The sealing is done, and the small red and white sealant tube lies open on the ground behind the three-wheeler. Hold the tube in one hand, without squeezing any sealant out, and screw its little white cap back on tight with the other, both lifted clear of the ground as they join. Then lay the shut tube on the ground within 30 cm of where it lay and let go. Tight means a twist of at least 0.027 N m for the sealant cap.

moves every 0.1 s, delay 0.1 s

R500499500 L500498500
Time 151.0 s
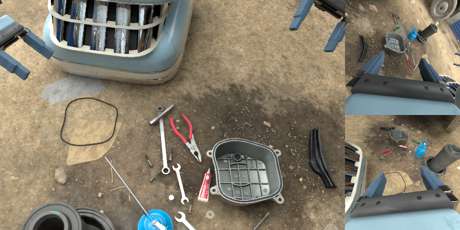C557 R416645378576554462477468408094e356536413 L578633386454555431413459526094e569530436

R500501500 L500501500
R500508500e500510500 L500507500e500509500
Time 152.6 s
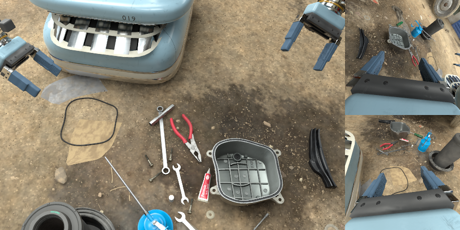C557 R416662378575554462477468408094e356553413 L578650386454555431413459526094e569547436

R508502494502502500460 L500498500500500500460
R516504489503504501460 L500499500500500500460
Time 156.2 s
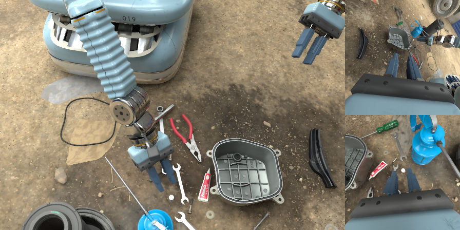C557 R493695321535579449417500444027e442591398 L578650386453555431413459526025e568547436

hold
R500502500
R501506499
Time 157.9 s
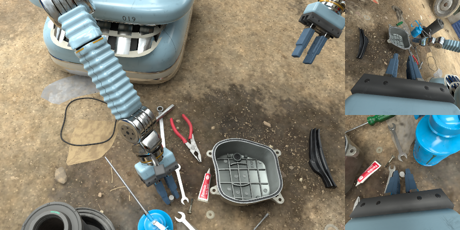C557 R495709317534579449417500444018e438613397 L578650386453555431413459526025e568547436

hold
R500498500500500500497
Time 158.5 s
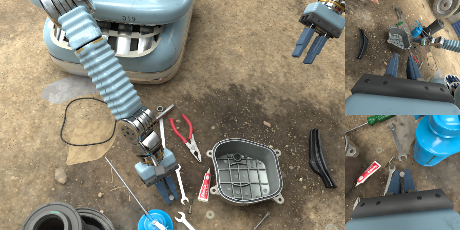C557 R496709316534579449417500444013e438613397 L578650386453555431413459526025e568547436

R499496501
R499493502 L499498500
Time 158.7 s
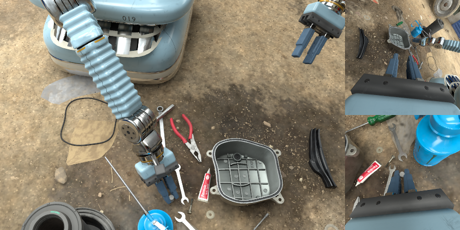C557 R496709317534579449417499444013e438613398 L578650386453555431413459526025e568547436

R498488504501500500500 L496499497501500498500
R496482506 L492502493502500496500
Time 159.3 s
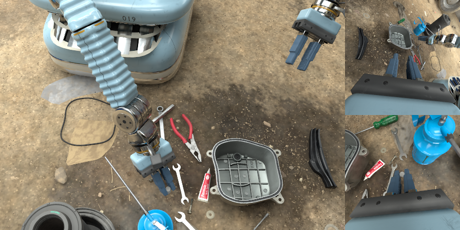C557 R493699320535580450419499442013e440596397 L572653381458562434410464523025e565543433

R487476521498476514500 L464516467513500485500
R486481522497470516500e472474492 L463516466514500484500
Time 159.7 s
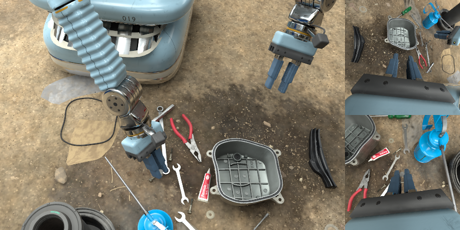C557 R488690328534584458441484421013e433582395 L558660368472580446404479518025e558539426

R485486522495463517500 L463514468514500485500
R485486521494463515500 L464514467514500485500e487512464
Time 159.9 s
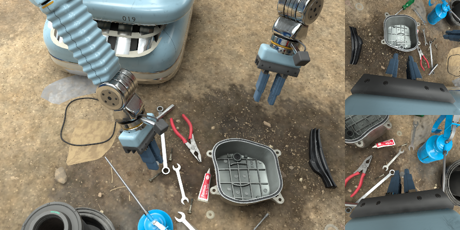C557 R486688332533586462457478412013e427578393 L553662363479585452403485517025e554539420

R486487522494463514500 L464514467514500485500e487517461
R486487522493462513500 L464514468515500486500e483522457
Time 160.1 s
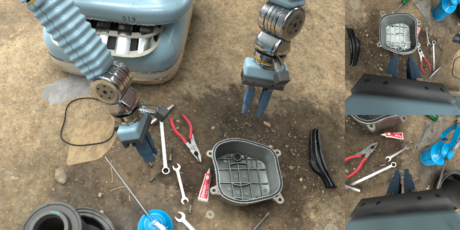C557 R482685337532589468489470405013e420575392 L544666355490592463401496516025e551541413

R486486522492462512500 L464513466515500485500e477526454
R486486521491462511500 L464513467515501486500
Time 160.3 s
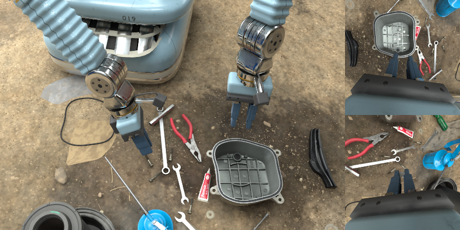C557 R479683341531591472516466407013e414573391 L536670348499596472401503516025e548545405

R486486521491462511500 L463513467515501486500
R485486520490463510500 L464513468514501486500
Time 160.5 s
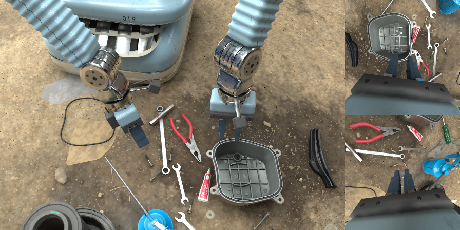C557 R477680346532591474541462417013e410570392 L529673342508598483402511517025e543550396

R486486520489463509500 L467514469514500487500
R486486520488462509500 L470515472513500488500
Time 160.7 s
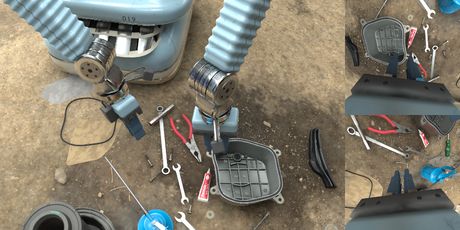C557 R474678349531592476563461433013e405568392 L522676335517598493404518519025e537558387

R486486520488463509500 L478517478511500491500
R486486520488463509500e487481508 L486519485507501493500
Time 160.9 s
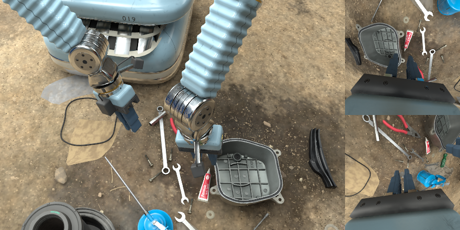C557 R471675353532592477580461455013e401565393 L516679330524597503405523521025e529566379

R486486520488463509500e489482508 L496519492504501496500
R486486520488463509500e488483509 L501518497
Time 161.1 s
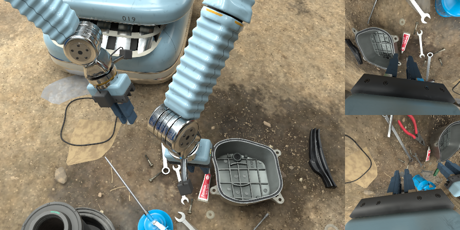C557 R468672357532592477591463480013e399561395 L513683326529595509406526523025e523574375

R486486521488464509500 L505513500500500499500
R486487521489463508500 L504509501
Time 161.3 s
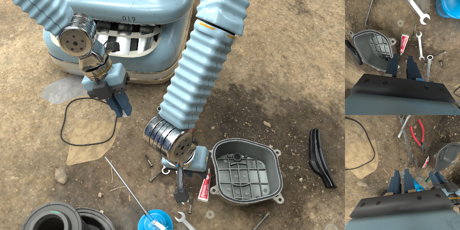C557 R466671360532592477594467500013e397557397 L512686326530595510407527524025e521578374

R486486521490463508500
R486487521491464508500
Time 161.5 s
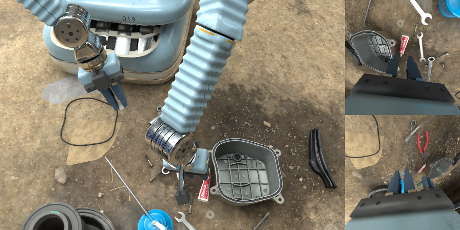C557 R463667365533592478591475532013e394553399 L513689326531595510407528524025e521580373

R488488518492468508500
R490490516493473506500
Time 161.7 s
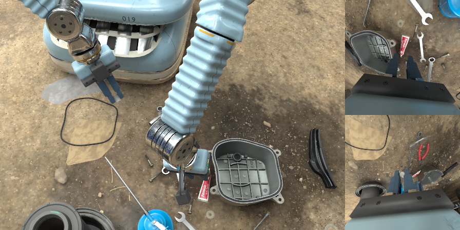C557 R460665369533592480582483555013e391551401 L513689326531595510407528524025e521580373

R492493511495480504500
R495495507497487503500
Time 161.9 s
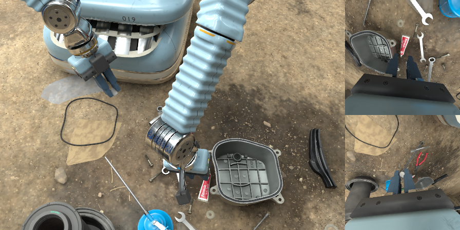C557 R458663372532593482570490571013e388549402 L513689326531595510407528524025e522580373

R498497504499494502500
hold
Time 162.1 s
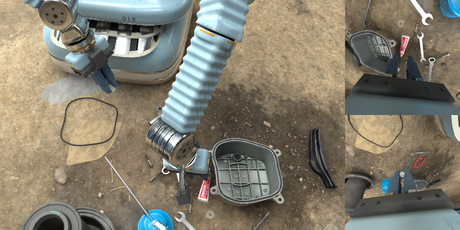C557 R456662374532593483562493578013e387548403 L513689326531595510407528524025e522580373

hold
hold
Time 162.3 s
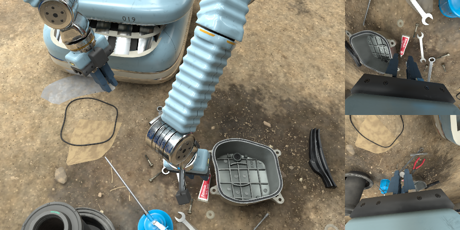C557 R456662374531593483561494579013e387548403 L513689326531595510407528524025e522580373

L500500501
L501503502
L502509503
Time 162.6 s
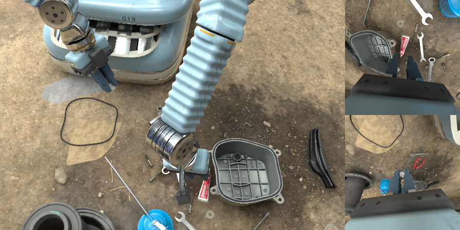C557 R456662374531593483561493579013e387548403 L513690326531595510407528524025e522580373

L503514504
L504519504
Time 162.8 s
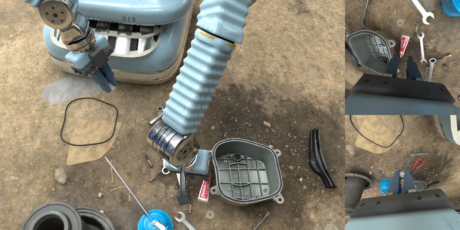C557 R456662374531593483561493579013e387548403 L514692326531595510407528524025e522581373

L506521504
L508523503
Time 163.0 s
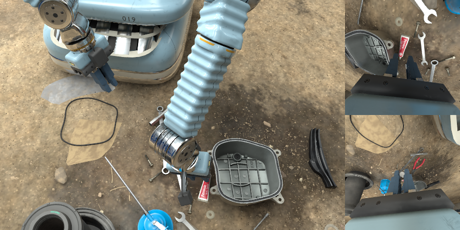C557 R456662374531593483561493579013e387548403 L515697327531595510407528524025e522583373

L509522502
L508519502
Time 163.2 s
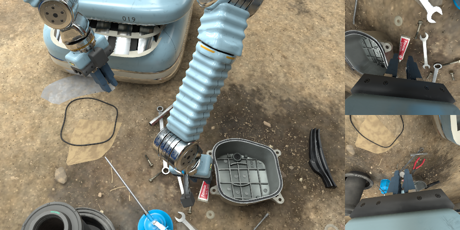C557 R456662374531593483561494579013e387548403 L516701328531595510407528524025e522587372

L507514501
L505511501
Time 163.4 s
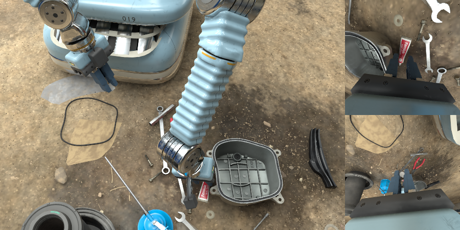C557 R456662374531593483561494579013e387548403 L518705328531595510407528524025e522590372

L503509501
L502506501
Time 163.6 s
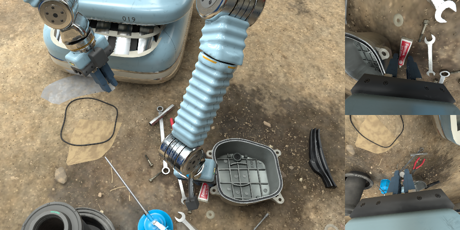C557 R456662374531593483561494579013e387548403 L519708328531595510407528524025e523592372

L502503501
L502501500
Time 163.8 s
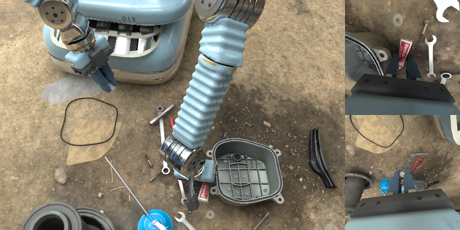C557 R456662374531593483561494579013e387548403 L519709328531595510407528524026e523594372

hold
hold
L499499501499496502500
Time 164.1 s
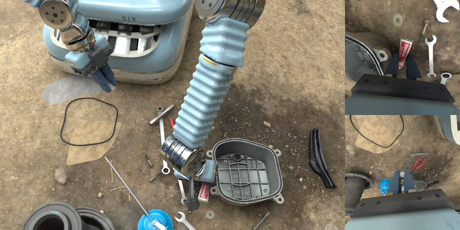C557 R456662374531593483561494579013e387548403 L519709328530595510407527524026e523594372

L496498503497491505500
L492497504494487508500
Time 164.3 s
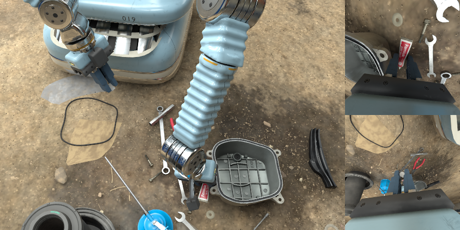C557 R456662374531593483561493579013e387548403 L519709329529595510406526523025e523594372

L489496504492484510507
L488496503492483510500
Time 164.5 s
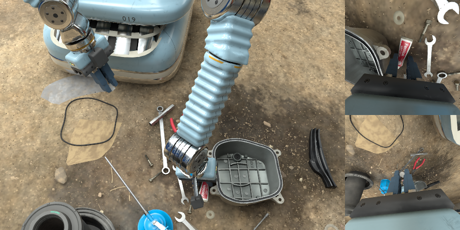C557 R456662374531593483561493579013e387548403 L518709329524597509403522514026e526592373

L488497502492483509500
L495497501494489508500
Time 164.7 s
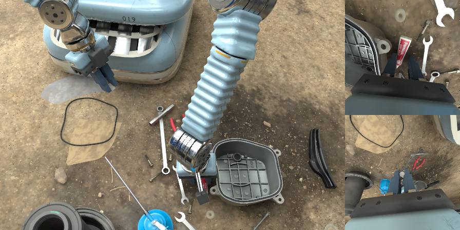C557 R456662374531593483561493579013e387548403 L515709330516599506401516501033e529590374

L503498501496496506500
L506501500498500505500
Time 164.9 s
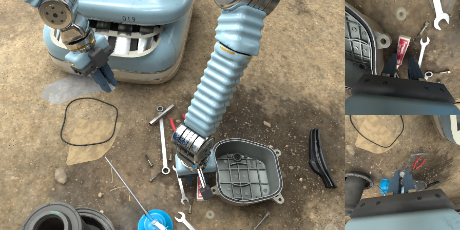C557 R456662374531593483561493579013e387548403 L514708330510599502401510491033e531588375

L504505499499500505500
L502505500
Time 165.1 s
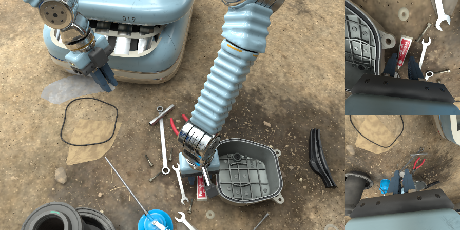C557 R456662374531593483561493579013e387548403 L515709330507600501401507491033e533588376

L501503500499500502497
L499500500
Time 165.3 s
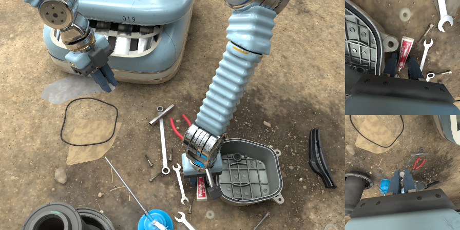C557 R456662374531593483561493579013e387548403 L516710330504600501401504491033e535590377

L500500500500500500497
hold
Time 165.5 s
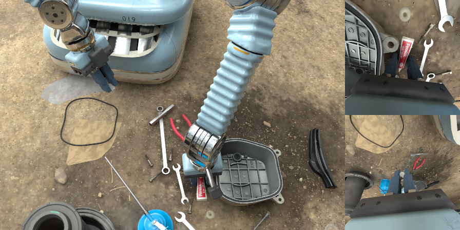C557 R456662374531593483561493579013e387548403 L515711330503600500400503491030e536590377

L500499500500500500497
hold
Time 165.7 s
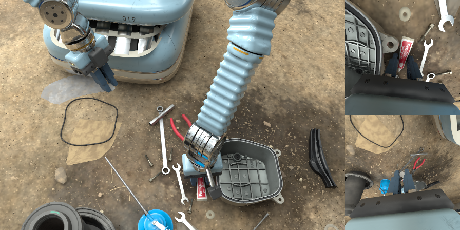C557 R456662374531593483561493579013e387548403 L515711330503600500400503491028e535591377

L500499500500500500497
hold
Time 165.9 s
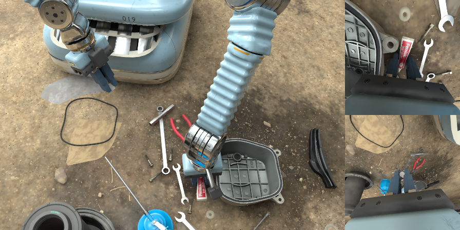C557 R456662374531593483561494579013e387548403 L515711330503600500400503491025e536591377

L500498500500500499497
hold
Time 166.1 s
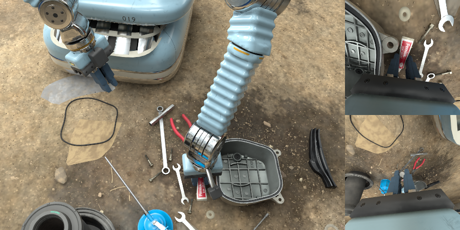C557 R456662374531593483561493579013e387548403 L515711330503600500400503491022e536591377

hold
L500497500
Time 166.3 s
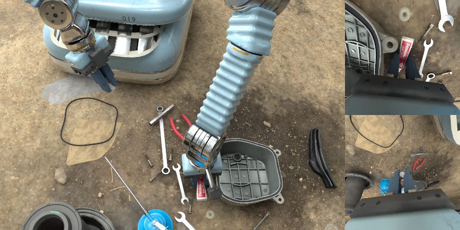C557 R456662374531593483561493579013e387548403 L515711330504600500400504491022e535591376

L499494500
L497487500
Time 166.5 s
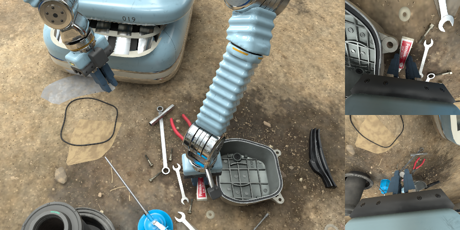C557 R456662374531593483561493579013e387548403 L515711330504600500400504491021e535590377

L496480500
L495470500
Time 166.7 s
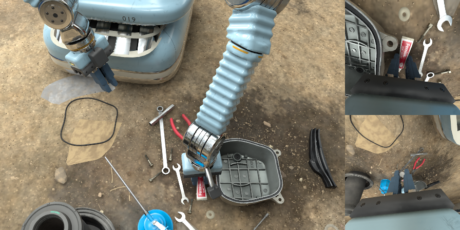C557 R456662374531593483561493579013e387548403 L515709330504600500400504491021e535589377

L493464502500499501500
L489461504500496502500
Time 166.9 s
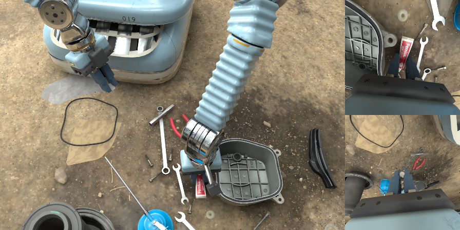C557 R456662374531593483561493579013e387548403 L514706330504600500400504491021e535585377

L484464508501493504500
L478471514502489507500
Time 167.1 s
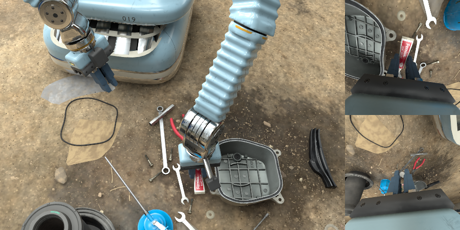C557 R456662374531593483561493579013e387548403 L512697331502600500401502489021e536579379

L476479519503486510500
L472485523503483512500
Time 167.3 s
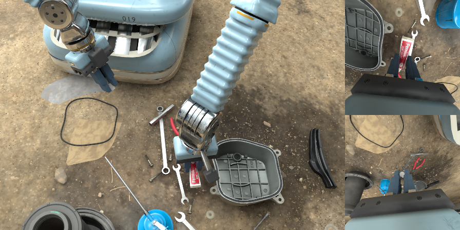C557 R456662374532593483561493579013e387548403 L508691333498600501402499482021e537574380

L470489525504481513500
L469491526505480513500
